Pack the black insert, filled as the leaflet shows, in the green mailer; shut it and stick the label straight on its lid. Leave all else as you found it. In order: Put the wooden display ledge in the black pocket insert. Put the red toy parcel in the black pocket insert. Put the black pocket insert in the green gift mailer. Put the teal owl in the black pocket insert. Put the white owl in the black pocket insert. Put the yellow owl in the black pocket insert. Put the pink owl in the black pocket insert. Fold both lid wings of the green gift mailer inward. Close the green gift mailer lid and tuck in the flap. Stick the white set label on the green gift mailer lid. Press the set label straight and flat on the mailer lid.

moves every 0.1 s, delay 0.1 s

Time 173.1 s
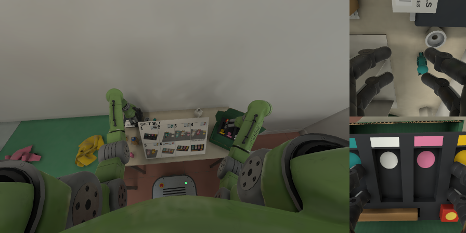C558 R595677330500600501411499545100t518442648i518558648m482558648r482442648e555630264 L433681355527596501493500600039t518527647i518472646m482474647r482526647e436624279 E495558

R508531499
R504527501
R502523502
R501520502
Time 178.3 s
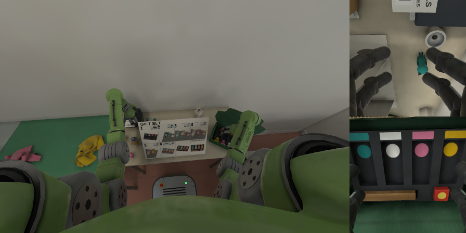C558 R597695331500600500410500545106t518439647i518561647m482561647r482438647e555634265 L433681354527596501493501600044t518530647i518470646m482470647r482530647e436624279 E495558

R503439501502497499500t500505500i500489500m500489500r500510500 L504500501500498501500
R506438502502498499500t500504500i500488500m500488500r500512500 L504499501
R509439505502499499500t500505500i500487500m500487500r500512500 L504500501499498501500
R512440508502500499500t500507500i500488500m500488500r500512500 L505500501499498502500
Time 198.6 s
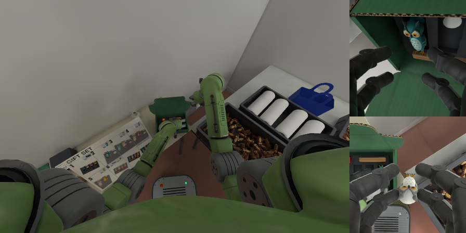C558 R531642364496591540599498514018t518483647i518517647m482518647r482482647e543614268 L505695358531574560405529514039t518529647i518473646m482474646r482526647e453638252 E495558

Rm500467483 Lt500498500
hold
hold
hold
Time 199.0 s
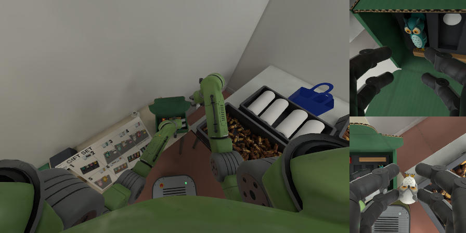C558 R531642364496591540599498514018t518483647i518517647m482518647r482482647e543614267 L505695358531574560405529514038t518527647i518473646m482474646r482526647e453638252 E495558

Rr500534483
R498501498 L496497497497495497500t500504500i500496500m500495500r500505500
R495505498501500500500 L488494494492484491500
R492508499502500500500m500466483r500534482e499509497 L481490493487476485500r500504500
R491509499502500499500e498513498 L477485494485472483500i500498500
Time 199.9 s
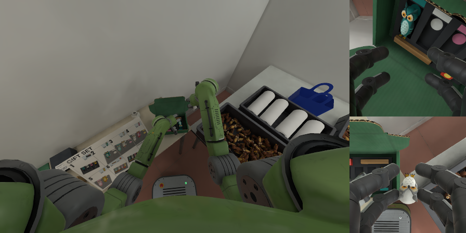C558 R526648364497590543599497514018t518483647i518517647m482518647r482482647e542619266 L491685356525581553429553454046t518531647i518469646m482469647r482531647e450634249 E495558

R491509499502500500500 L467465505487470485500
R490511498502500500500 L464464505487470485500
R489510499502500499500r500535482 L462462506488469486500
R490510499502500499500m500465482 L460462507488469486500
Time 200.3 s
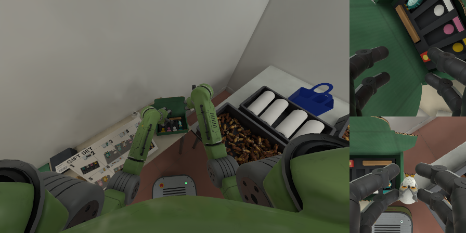C558 R522653363497589546599496514018t518483647i518517647m482518647r482482647e542622264 L477671357522585548468553421046t518531647i518469646m482469647r482531647e449628253 E495558

R490510499502500500500 L458462507488469486500
R490510499503500500500r500535481 L456462507488468486500
R490511498m500465481 L454463506489468487500
R491511498502500500500 L452464505489468487500
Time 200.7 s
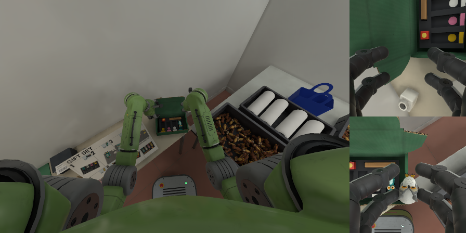C558 R518657364498587548599495514018t518483647i518517647m482518647r482482647e541624262 L460656360519588543517540410046t518531647i518469646m482469647r482531647e447620259 E495558

R490511499502500500500 L450467503489468488500e488481521
R489510499502500500500 L449470501490468488500e486486521
R490511499502500499500 L446474499490468488500e483489519
R490511499502500500500 L444478496491467488500e481487517
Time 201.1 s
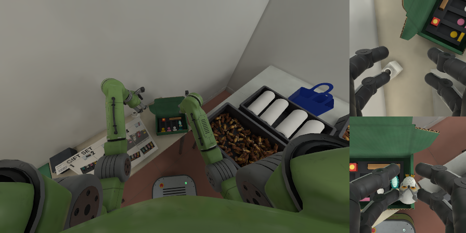C558 R514661364498586550599494514018t518483647i518517647m482518647r482482647e541626261 L439643361517591538562520424046t518531647i518469646m482469647r482531647e441613267 E495558

R490511499502500500500 L443482491491467488500e480488512
R489511498502500500500 L442487486491467488500e479489508
R489512498502500499500 L441492480491468489500e478492504
R490512498503500500500 L442498475492469490500e479494498
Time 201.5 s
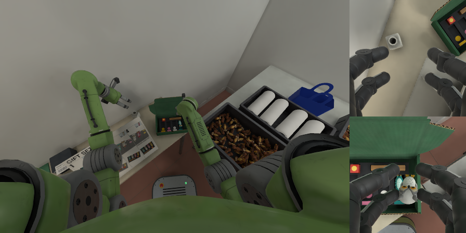C558 R509666363499585553599493513018t518483647i518517647m482518647r482482647e541628261 L415636357517592534592498460046t518531647i518469646m482469647r482531647e432609270 E495558

R490511498503500500500 L444504471493470490500e481496494
R491510498 L447509467494472491500e483498491
R491510499502500500500 L450513463494474492500
R492510499 L454517460494476492500
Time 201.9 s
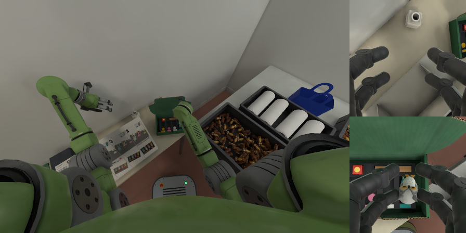C558 R505671363499583555599492513018t518483647i518517647m482518647r482482647e540629260 L391639344517593532598482502046t518531647i518469646m482469647r482531647e425607266 E495558

R493509498501500500500 L457520457495478492500
R493508499502500500500 L460522455496480493500
R493508499 L463523453496481494500
R493507499502500500500 L466524452496483495500
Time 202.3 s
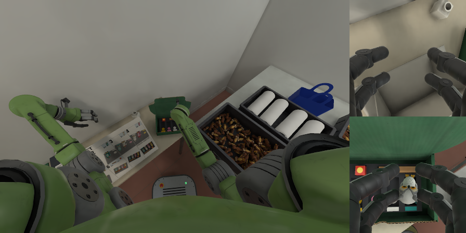C558 R502676363499582557599492513018t518483647i518517647m482518647r482482647e540630260 L373648326518593532590471533046t518531647i518469646m482469647r482531647e421608259 E495558

R494507499 L468525451497484495500
R495508499501500499500r500536480 L471526449498485495500
R495507499 L473526448498486495500
R495506499501500500500 L474527448498488495500
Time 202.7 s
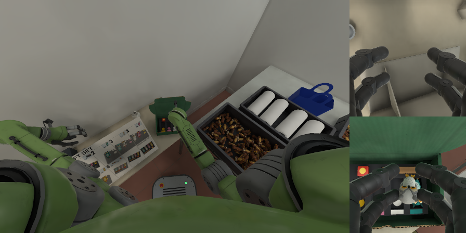C558 R499679363500581558599491513018t518483647i518517647m482518647r482482647e539631261 L360658306519592533577465554046t518531647i518469646m482469647r482531647e418611252 E495558

R495506499502500500500 L475526447498489495500
R495506499 L477526446498489495500
R496506499e499500501 L478526445499490496500e485510484
R496507499501500500500e499500501 L479526445499491496500e482509483
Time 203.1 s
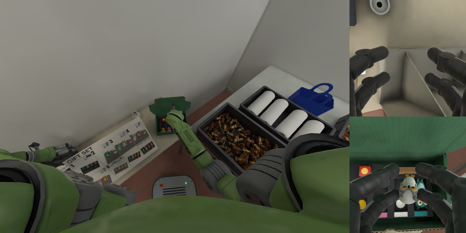C558 R496681364501580560599490512018t518483647i518517647m482518647r482482647e538632261 L350670284521591535564460566046t518531647i518469646m482469647r482531647e412614246 E495558

R496507499e499500500 L479525445500492496500e479507482
R496507499502500500500 L479523444500493495500
R496507499 L478521445501494495500
R497508499m500464480 L477518448502495496500
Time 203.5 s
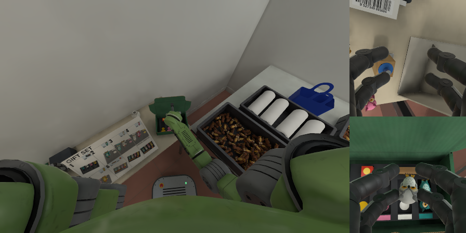C558 R494684364501579561599490512018t518483647i518517647m482518647r482482647e538631262 L341679261524589538552455572046t518531647i518469646m482469647r482531647e401614238 E495558

R498511499501500500500 L479513459502497497500
R500515499 L486505475501499498500
R501514499 L493500490500500499500
R502508500 L498499497
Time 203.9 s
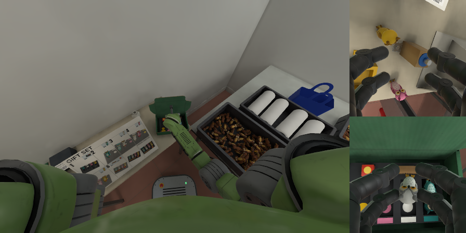C558 R494689364501579562599489512018t518483647i518517647m482518647r482482647e538632263 L334684247528586542547449572046t518531647i518469646m482469647r482531647e391611232 E495558

hold
R502500500 L501498500
hold
hold
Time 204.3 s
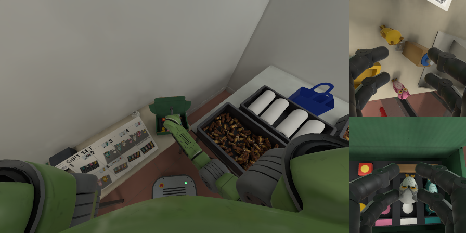C558 R494690364501579562599490512018t518483647i518517647m482518647r482482647e537632262 L334684247528587542547450573046t518531647i518469646m482469647r482531647e390611231 E495558

hold
R501505498e500495500 Le499495500
R501511498501499500500
R501514497
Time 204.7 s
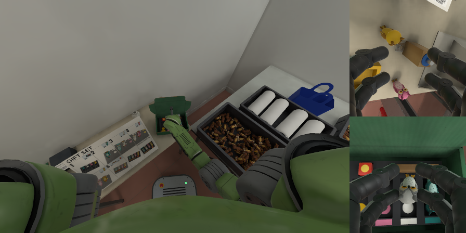C558 R494693363501579562599489512018t518483647i518517647m482518647r482482647e538633262 L334685247528587542547450573046t518531647i518469646m482469647r482531647e390611232 E495558

R502514496
R502510492
R503506488
R503506486
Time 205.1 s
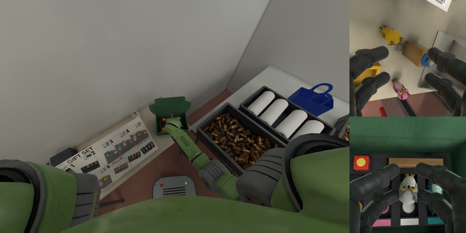C558 R494698361500578563599489513018t518483647i518517647m482518646r482482647e539634260 L334686247528587542547450573046t518531647i518469646m482469647r482531647e390611232 E495558

R503506486
R503506487
R504505490
R503501497
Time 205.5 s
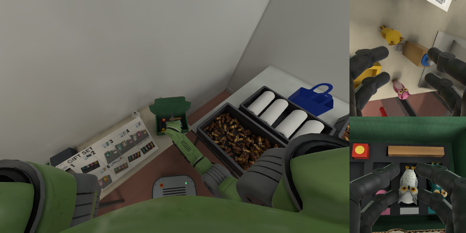C558 R495700356500578563599489513018t518483647i518517647m482518646r482482647e541635257 L334685247528587542547450573046t518531647i518469646m482469647r482531647e390611232 E495558

R501496504
R500497510
R500500512
R500507508
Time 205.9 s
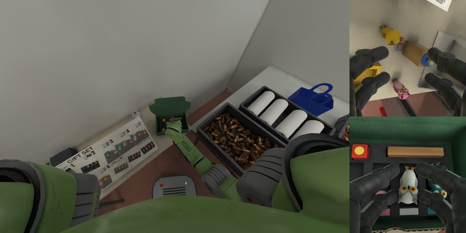C558 R495699359500578563599489513018t518483647i518517647m482518646r482482646e540634259 L334685247528587542547450573046t518531647i518469646m482469647r482531647e390611232 E495558

R501512502
R503515497
R503514496m500465481
R502508496
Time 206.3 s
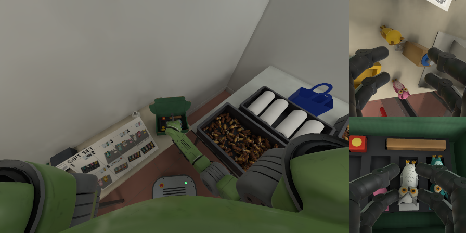C558 R495704359500578563599489513018t518483647i518517647m482518646r482482647e539635259 L334685247528587542547450573046t518531647i518469646m482469647r482531647e390611232 E495558

R501503498
hold
Rr500534481
hold
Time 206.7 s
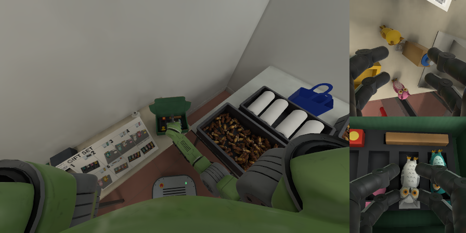C558 R495705359500578563599489513018t518483647i518517647m482516645r482484646e539636259 L334686247528587542547450573046t518531647i518469646m482469647r482531647e390611232 E495558

Rm500467483
Rt500496500i500503500m500471484r500530483
Rt500491500i500509500m500477487r500523486
Rt500491500m500479488r500521487
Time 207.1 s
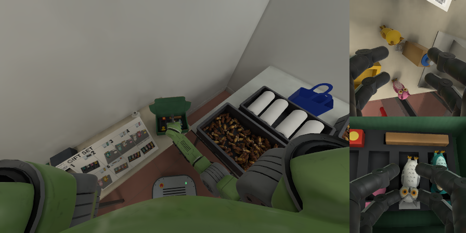C558 R495705358500578562599489513021t518481647i518518647m482516646r482484646e539636259 L334685247528587542547450573046t518531647i518469646m482469647r482531647e390611232 E495558

Rm500480489r500520488
Rm500481490r500518490
Rm500483491r500517491
Rm500484492r500516492
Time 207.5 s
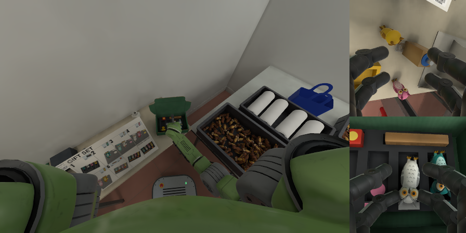C558 R495705358500578562599489513036t518474647i518526647m482517644r482483644e539636259 L334685247528587542547450573046t518531647i518469646m482469647r482531647e390611231 E495558

Rm500486494r500515494
Rm500487495r500513495
R500499500m500489496r500512496
Rm500490497r500511496
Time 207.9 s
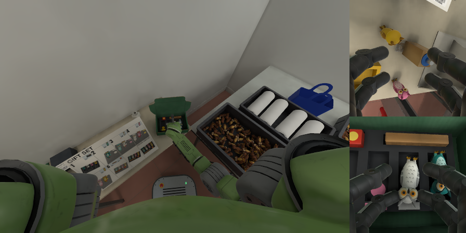C558 R495705358500578562599489513036t518474647i518526647m482518644r482482644e539636259 L334685247528587542547450573046t518531647i518469646m482469647r482531647e390611232 E495558

Rm500491498r500509497
R500500499m500493498r500508498
Rm500494499r500506499
Rm500495499r500505499
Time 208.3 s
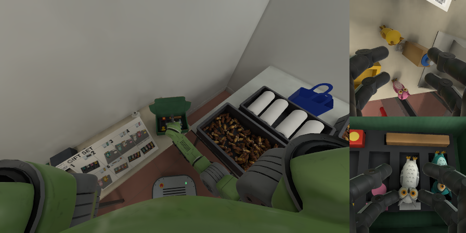C558 R495705358500578562599489513036t518474647i518526647m482519644r482482644e539636259 L334685247528587542547450573046t518531647i518469646m482469647r482531647e390611232 E495558

Rm500496499r500503499
Rm500497500r500502500
Rm500499500r500500501
Rm500500501r500499501
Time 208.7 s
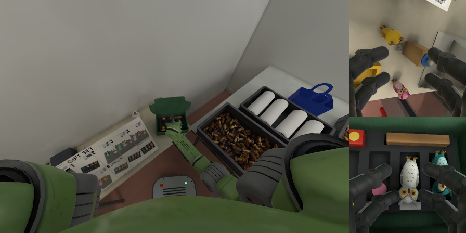C558 R495705358500578562599489513036t518474647i518526647m482520645r482481645e539636260 L334685247528587542547450573046t518531647i518469646m482469647r482531647e390611232 E495558

Rm500501500r500497501
Rm500502500r500496501
Rt500501500i500499500r500495501
Rt500497500i500503499m500506500r500490501
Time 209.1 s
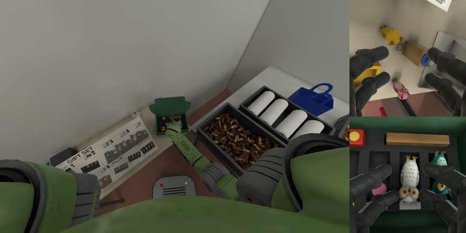C558 R495705358500578562599489513036t518474647i518526647m482522646r482481645e539636260 L334685247528587542547450573046t518531647i518469646m482469647r482531647e390611232 E495558

Ri500503500m500506501r500489502
Ri500503500m500506501r500488502
Rr500488502
Rr500488502
